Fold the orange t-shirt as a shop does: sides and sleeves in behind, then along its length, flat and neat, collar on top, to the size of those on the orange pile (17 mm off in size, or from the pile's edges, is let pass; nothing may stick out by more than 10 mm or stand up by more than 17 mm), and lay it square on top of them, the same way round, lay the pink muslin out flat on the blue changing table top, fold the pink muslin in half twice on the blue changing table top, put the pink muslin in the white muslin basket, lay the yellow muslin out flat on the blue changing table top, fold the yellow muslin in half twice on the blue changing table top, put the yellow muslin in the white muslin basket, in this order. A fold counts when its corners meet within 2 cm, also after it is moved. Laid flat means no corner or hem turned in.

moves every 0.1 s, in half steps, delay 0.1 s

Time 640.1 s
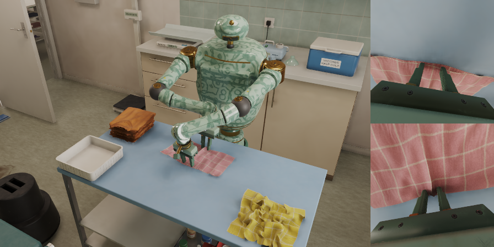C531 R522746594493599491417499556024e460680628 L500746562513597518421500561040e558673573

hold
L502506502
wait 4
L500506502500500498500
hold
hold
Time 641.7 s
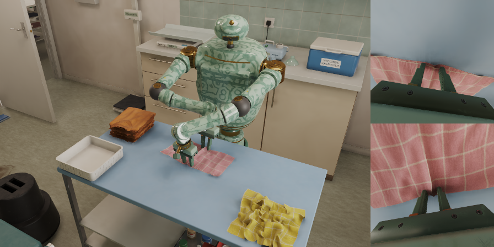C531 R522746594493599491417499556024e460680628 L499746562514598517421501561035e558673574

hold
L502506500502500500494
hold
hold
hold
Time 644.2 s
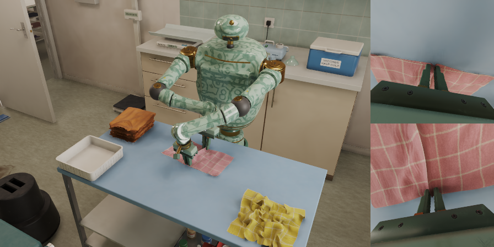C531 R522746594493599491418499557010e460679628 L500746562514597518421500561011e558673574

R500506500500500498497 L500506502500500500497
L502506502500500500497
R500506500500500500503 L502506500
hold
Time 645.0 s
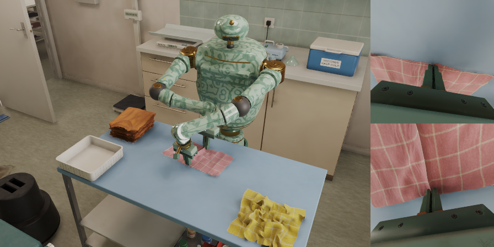C531 R522746594493599491418499557002e460680628 L499746562514597518421500561003e558673574

hold
hold
L502508500
hold
L502506500
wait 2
R498496500 L502496500
R498484500 L502486500
R500474500500502498500 L500476500500502500500
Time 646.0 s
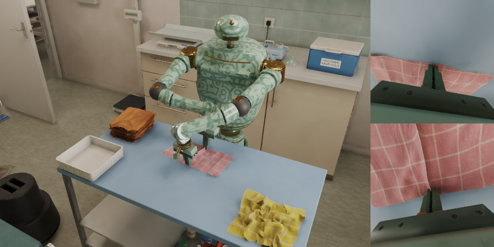C531 R522746594493599492418499557002e460679628 L500746562514597518421500561003e558673573

R500470502 L500470504
R500470502 L500468504
R500468500 L500468500500500502500
R502468500 L502468500
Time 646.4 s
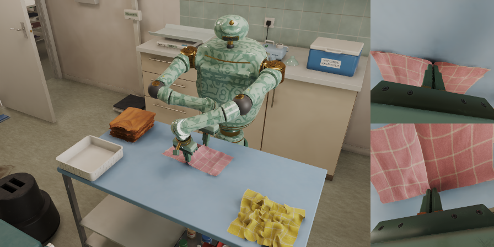C531 R521740594494599491418500557002e459676628 L499740562514597517421500562003e559669572

R502466500 L502464500498500502500
R502462502 L500462502
R500460502 L500462502
R500458500 L500458502498500502500
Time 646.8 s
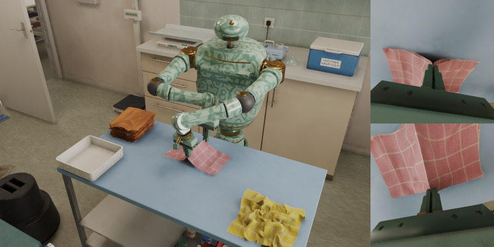C531 R522733594494599491418500557002e458672627 L499733562512598516421500561003e562665569

R500458500 L502456502
R502456502 L502456500498500502500
R500456502 L500456500498500502500
R500452500500498500500 L500452502498498502500
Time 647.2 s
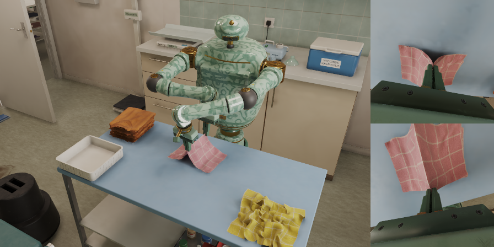C531 R521724594494599491418500557002e458666626 L500724562511598515421500561003e564659567

R500448500 L500446500498498502500
R500442500500498500500 L500442498498498502500
R498438500500496500500 L500438498496496502500
R496438500500496500500 L500438496496496500500
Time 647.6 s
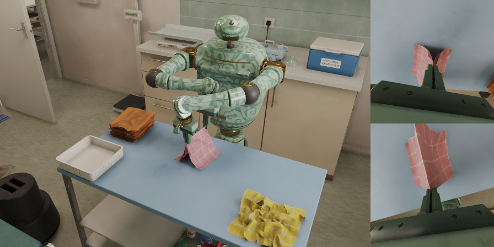C531 R521713594494599491417500556002e457659626 L499713561509599513420499560003e565652566

R496442498500496500500 L500440496496496502500
R494454498500496500500 L500454496498496502500
R494464496500494500500 L502466494498494502500
R492476496500486502500 L502478492496486502500
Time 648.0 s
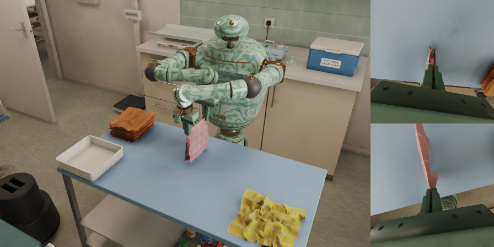C531 R520701593495599491416500554002e456651627 L499701560508599511419500558003e566645567

R488486496498478504500 L504486490496478502500
R486492496498474504500 L506490486496474502500
R482494494498474502500 L506492484496474504500
R478492492498472502500 L508494482494472504500
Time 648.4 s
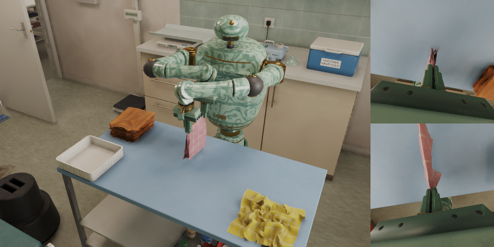C531 R517697592494599489408499539002e454646629 L500697558504600509410500544003e570643565

R474492492498472502500 L510494480494472502500
R472494490496472504500 L510494480496472502500
R468494488496472504500 L510494478496472504500
R468494488498472502500 L512494476496472504500
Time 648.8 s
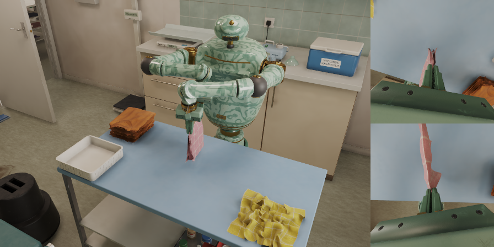C531 R512696590495599487403498522002e451645631 L502696554501600506404499527003e572643564

R468494486498472502500 L512494476494472502500
R466496484498472504500 L512496478494472502500
R466496484496472504500 L512496480496472504500
R468496484496474502500 L512496480496474504500
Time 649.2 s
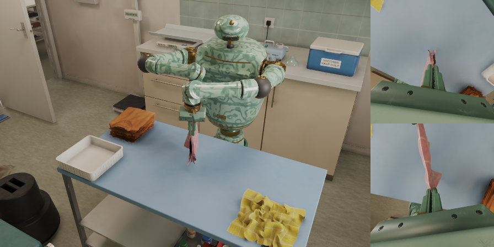C531 R505695587496599484400496501002e447643636 L504695549498600502400497507003e576643562

R470496482498474502500 L512498482496474502500e516512492
R472498482498472504500 L510498484494472502500e514508494
R474500480498472504500 L508500488496472502500e514504496
R476498480498474504500 L508498490496474504500e512506494
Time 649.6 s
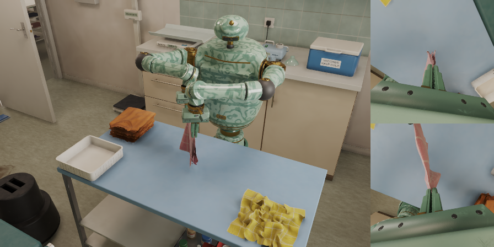C531 R499695583497598482402494481002e444642639 L506695545495600498401495486003e580645560

R478500480498474504500 L508500492498474504500e516506494
R480498478498476504500 L506498492498474504500e514504496
R480500478498476506500 L506500494498474504500
R480500480498476506500 L508502494498476504500
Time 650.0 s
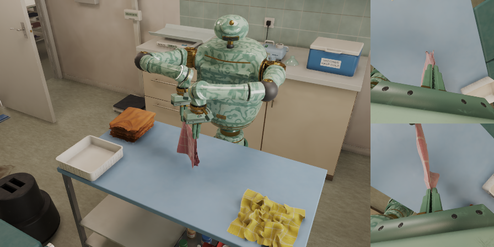C531 R494695578498598481408491463002e443642640 L508695542493600495406491468003e583646559

R480502478498476506500 L506502494500476506500
R480502478498476504500 L504500494500476506500
R480502478498476504500 L506502494500478504500
R480502480498478504500 L506502496498478504500
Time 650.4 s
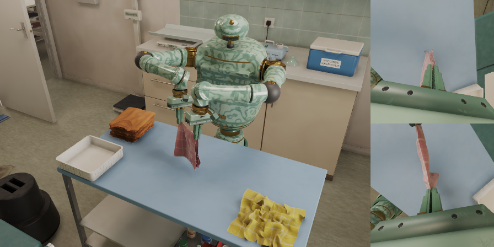C531 R489695573498598479416487447002e443641640 L509695541490599493414488451003e585647558

R480502480498478506500 L504502496498478504500
R482502480500480506500 L504502496500480504500
R484502478500480504500 L504502498500480504500
R484502478498480504500 L504504498498480504500
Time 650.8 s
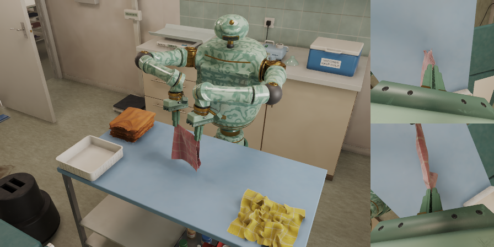C531 R485696569498598479426484434002e444641640 L510696540488599490423485439003e587649557

R484502480498482504500 L504504496498482504500
R484502482498482504500 L504502498500482504500
R486504482498484504500 L502502500500482504500
R486504482500484504500 L502504500500484502500
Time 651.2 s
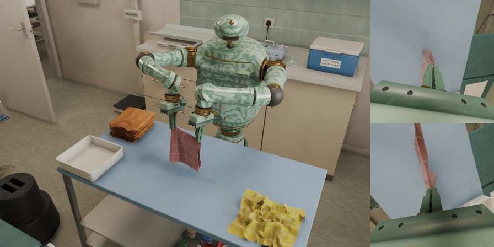C531 R481697564498597478437482425002e445642639 L511697539487598488433482428003e589650557

R488502482500484502500 L502504498500484502500
R488502484498486502500 L502502498498486504500
R488502484498486504500 L502502500498486504500
R490504486498488504500 L502502500500488502500
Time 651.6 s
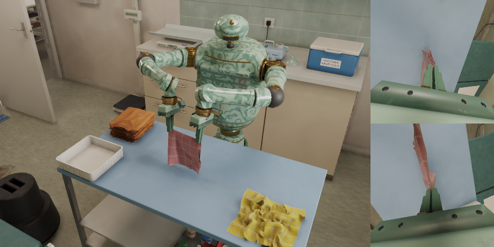C531 R479698560499597477446480418002e446642637 L511698539486598486442480421003e589652556

R492502486500490502500 L502504500500488502500
R494502492500492502500
hold
hold
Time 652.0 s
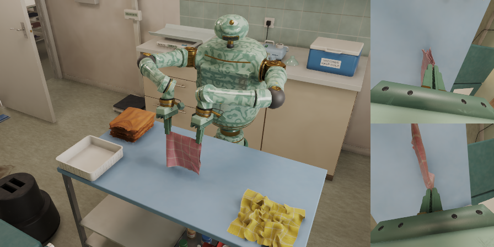C531 R477698557499597477453479414002e447643636 L511698538486598484448479417003e590653556

hold
hold
hold
hold
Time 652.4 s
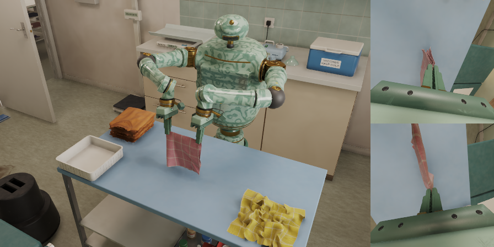C531 R477698557499597477453479414002e447643636 L511698538486598484448479417003e590653556

hold
hold
hold
R504504504 L504506504
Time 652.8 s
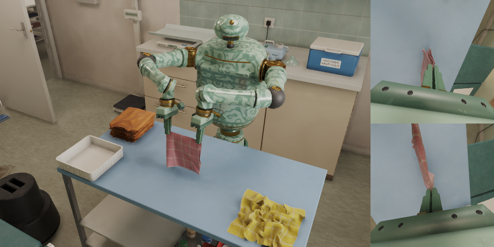C531 R477698557499597477453479414002e447643636 L511698539486598484448479417003e590653556

R506512508 L506512508
R508518510500500498500 L508518510500498500500
R508518512 L508518512
R510520514 L508520514
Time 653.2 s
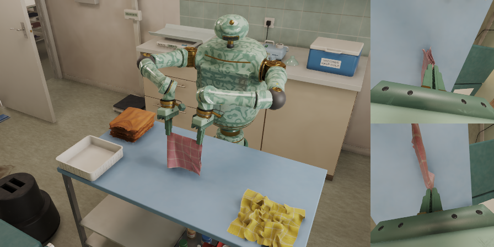C531 R478701558499597477453479414002e446644636 L512701540486598484448479417003e591654556

R510522516 L508522514
R510524516502500500500 L510524516502500500500
R510524518 L510524518
R512524520502500498500 L512526520502500498500
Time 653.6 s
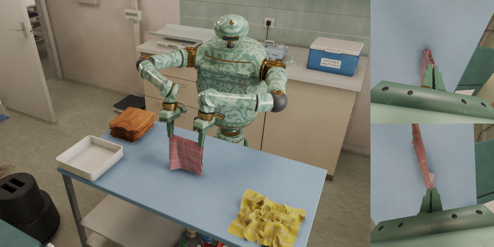C531 R480706561500597477453480414002e445646637 L514706543486598485449479417003e593657555

R512526522502500498500 L512526520502500498500
R512528522 L512526522
R512528524502500500500 L514528524502500500500
R514528526e492522506 L514528526502500498500
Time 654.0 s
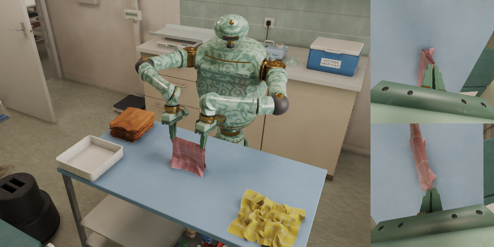C531 R482711565501598478452481414002e443649639 L516711547487598486448481417003e595661555

R514530526504500498500 L514530526504500498500
R514532526 L514530526
R514530526504500498500 L514530526504498498500
R516530528504500498500 L516530526
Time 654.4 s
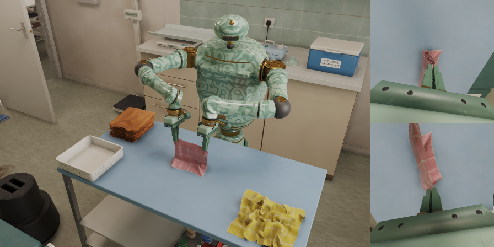C531 R485718571501598480452483414002e442654640 L519718552487598488448483416003e598665555

R516532528 L514530528504500498500
R514532526504500498500 L514532528
R514530526 L516530526504500498500
R516528528504498498500 L516530526504500498500
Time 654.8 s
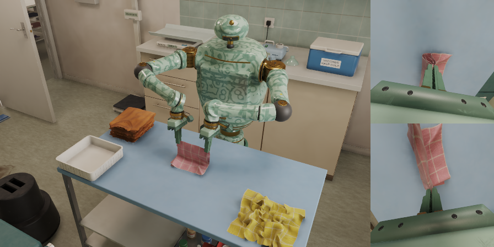C531 R488725576503598483452486413002e441657641 L522725558489599490448486416003e600669555

R516528526 L514528526504500498500
R514528526504500498500 L514528526504500498500
R514526526504500498500 L514526524
R514524526504500498500 L514526524504500498500
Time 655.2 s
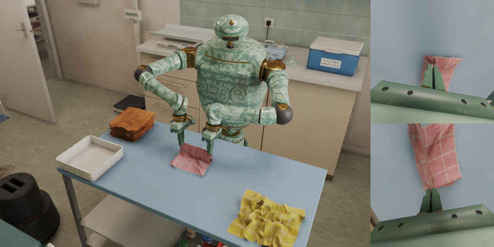C531 R491731582504599485452489413002e440661642 L525731563490599493448489415003e602673556

R514524524504500498500 L514524524504500496500
R512524524504500496500 L514522524504500496500
R512522522504500496500 L512522524504500498500
R512520522504500498500 L512520522504500498500
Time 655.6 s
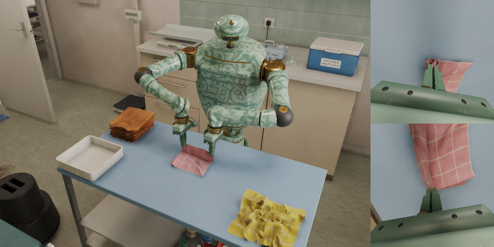C531 R494736587506599488452492413002e440664643 L528736568492600495448492415003e603676557

R512518520504500498500 L512518520504500498500
R510518518 L510516518
R508516516502500500500 L508516516502500498500
R508514514502500500500 L508516514504498498500
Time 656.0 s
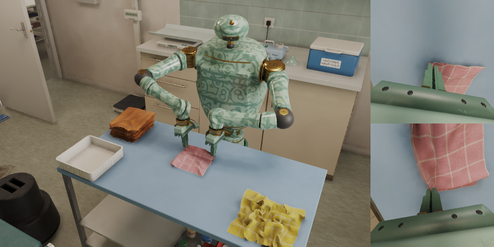C531 R496741591507599490452495413002e440667643 L530741572493600498447495415003e604679558

R508512512502500498500 L508514512
R506508508
R502502504 L502502504
hold
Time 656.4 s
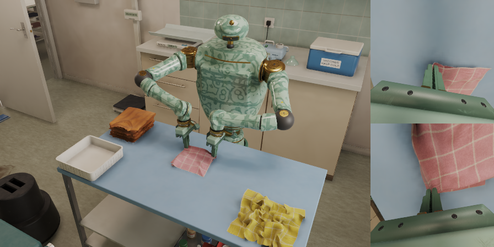C531 R497743593508599492451497413002e440669644 L531743574494600499448496415003e604681558

hold
R502498506504498500500 L504500506502502498500
R504498512506498498500 L506500512506502496500
R506498516508500496500 L508500516508500496500
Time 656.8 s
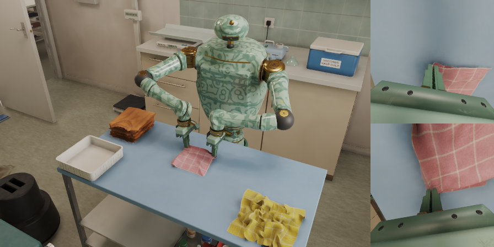C531 R498743594508599493452498412002e440669644 L532743575494600500447497415003e604681558

R508498518510500496500 L510500518508500496500
R510498520510498496500 L512500520508500494500
R510498522510498496500 L512500522510502494500
R510500522508500496500 L512500522508502496500
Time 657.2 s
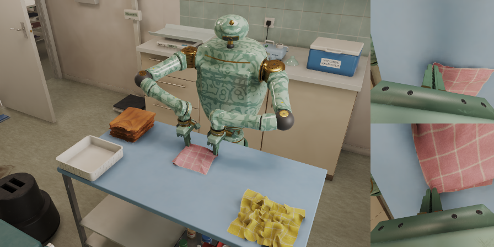C531 R499743598511599500453505412002e440669644 L534743579498600506447504415003e605682558

R510500522506500496500 L512500524506500496500
R512500524506500498500 L512498524506500496500
R512498522506500498500 L512498522506500496500
R510498520506500498500 L512500520
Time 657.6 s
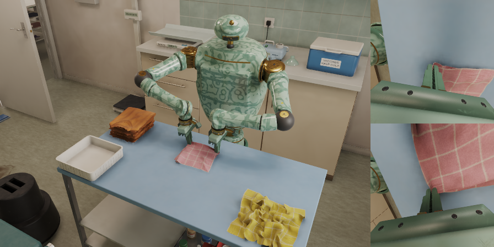C531 R502743602514599504453510413002e440670644 L536743584500599511447510416003e605682558

R510498518504500498500 L510500518504500498500
R508500516504500498500 L510500516504500496500
R506500512 L508500512504500496500
R504500508502500498500 L504500508
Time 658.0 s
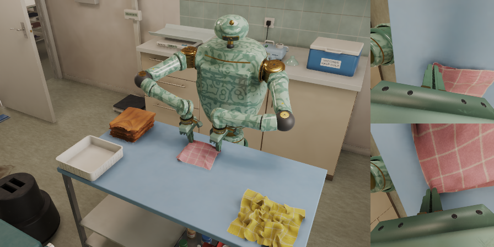C531 R503743606515599507453514413002e439670645 L538743587502599514447513416003e606683559

hold
hold
hold
R502500500498500500516 L502498500500498502515
R502500502498500500532 L502496500500498502531
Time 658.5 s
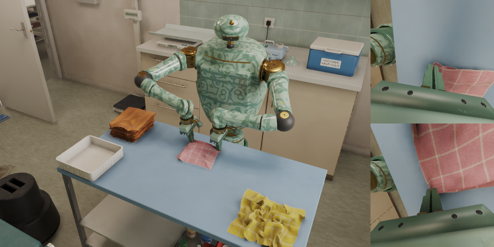C531 R504743606516598508453514413002e439670645 L538743588503599515447514416003e606683559

R502498502498500502500 L502496500498500502500
R500494500496500504503 L500494500496500502504
R500484500492500504500 L500484500492500504500
R500472502488500506500 L502472500490500506500
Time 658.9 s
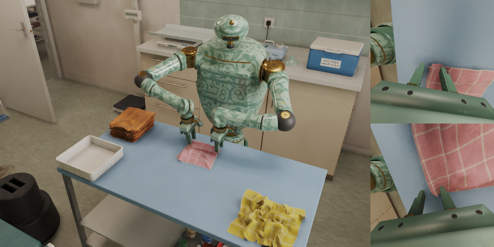C531 R504743606515599506453512413037e439670645 L538743588501599513448512416038e607683559

R500460502486500508500 L502462502486500508500
R502458500486500508500 L500460502486500508500
R500468500 L500468500490500504500
R500484502496500502500 L500482500
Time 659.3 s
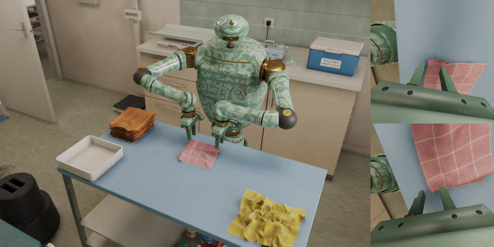C531 R504734606509599495452500412037e438664646 L538735588495600503447500415038e607678557

R500494500
hold
hold
hold
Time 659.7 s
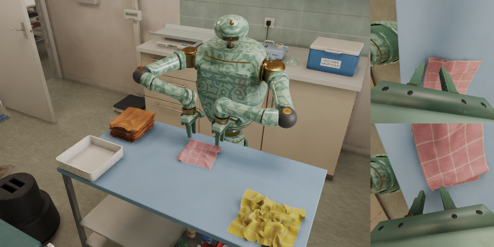C531 R504733606509599494452499412037e438664646 L538733588496600503448500415038e607678557

R498500494502500502497 L506496488498514500500
R496498486502500502494 L512492474498530500500
R496498484502500502500 L514492468498536500500
R494498484502500504496 L514492468498536498500
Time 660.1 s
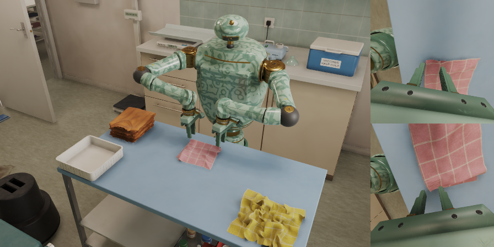C531 R503733604508600495452500412031e438663645 L540732584496600502436499423038e609676556

R494500484 L510492472498536498500
R494500482502500502497 L510492470498536498500
R496498482502500502500 L508492472498536498500
R496498482502500504497 L506492472496536498500
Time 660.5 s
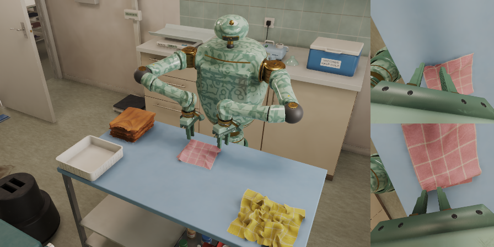C531 R502733600506600497452500412024e440662642 L542731577498600502416500446038e612670555

R494500484 L504494474496536500500
R494500484502500504497 L502496476498536500503
R496498484 L498496478498536498500
R496498484502500504496 L494496478498536498500
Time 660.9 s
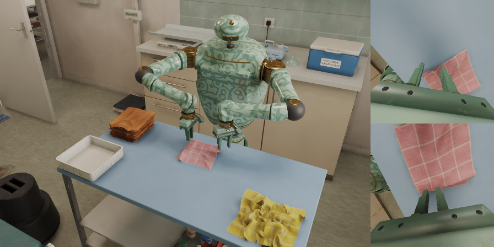C531 R501733597503600499452500412018e442662640 L543730572499600500406499467041e613667555

R496500484 L494496480500538500500
R496500484502500502497 L494496478500536500500
R496498484502500502500 L492496476500536500500
R496498484500500504500 L490496476498536502500
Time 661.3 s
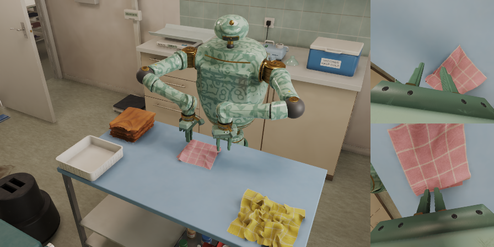C531 R500733593501600500452501412011e444661638 L541729567500600500400500493041e612664554

R496500484 L490498478498536502500
R496500482 L490498478500536500500
R496502482 L488496476500536500500
R498504480500502500497 L486496476500536500500
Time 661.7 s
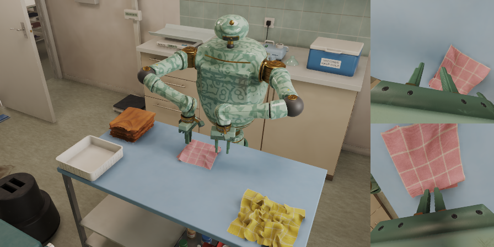C531 R499734589500600500452500412011e446660635 L539729561500600500403500524041e610661554

R498506480 L486498478500536500500
R498506480 L486498478500536500503
R496508482 L486498478498536502500
R496508484 L486496480498536502500
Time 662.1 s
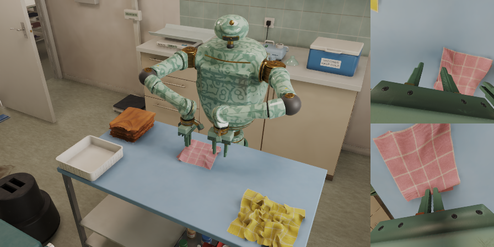C531 R499735585500600501451500413007e448661634 L536729557500600500411500546044e607660554

R498508484 L486498480500536500500
R498510486500500500493 L486498482500536500500
R498512488 L486498484500536500500
R500510492 L486498484498536500500
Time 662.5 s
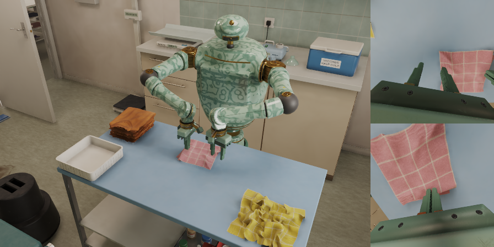C531 R498738581500600501452501412000e450663632 L533729552500600500429500570044e603658554

R500510494 L484500488498536500500
R500512496 L482504490500536502500
R500514498 L482506492500536502500
R500516498 L482506494500536500500
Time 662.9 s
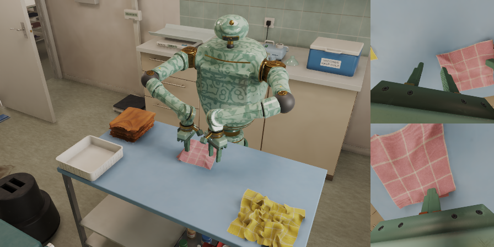C531 R498740580500600501452501412000e451664632 L529729550500600500447500585044e600657554

R500518500 L480506494500536500500
R500518500 L480508496500534500500
R500510500 L488506498500522500500
hold
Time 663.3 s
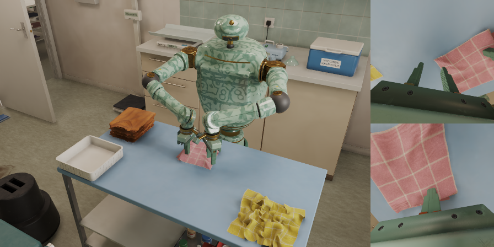C531 R498744580500600501452501412000e451667631 L525731549500600500472500596044e595657555

hold
hold
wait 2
R500500500
R500502502
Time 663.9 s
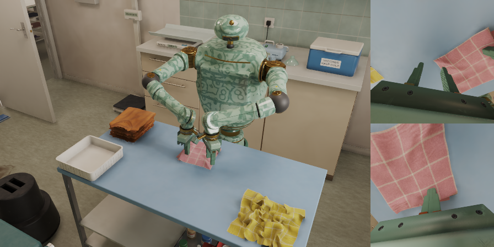C531 R498744580500600501452500412000e451667631 L525731549500600500472500596044e595657555

R502502502
hold
R500502500
hold
hold
